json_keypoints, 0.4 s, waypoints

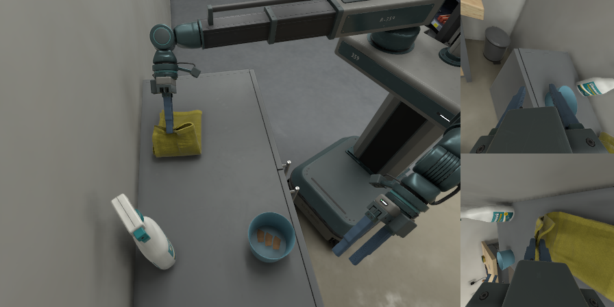R 819 -287 90, 38 63 -68, -35 -59 -73, 7. L 668 227 105, 78 7 -62, 55 -55 63, 50. Camera 941 200 681, -31 -46 -84, -83 56 0
{"right": {"points": [773.6, -361.9, 171.7, 823.3, -278.9, 99.5, 813.9, -294.7, 79.9]}, "left": {"points": [574.1, 218.4, 179.8, 687.1, 207.6, 127.5, 648.7, 246.0, 83.4]}}

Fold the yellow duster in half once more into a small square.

{"right": {"points": [727.6, -439.7, 172.4, 776.5, -356.9, 99.7, 768.2, -371.1, 81.9]}, "left": {"points": [574.0, 218.0, 179.7, 687.1, 207.3, 127.5, 648.7, 245.7, 83.4]}}
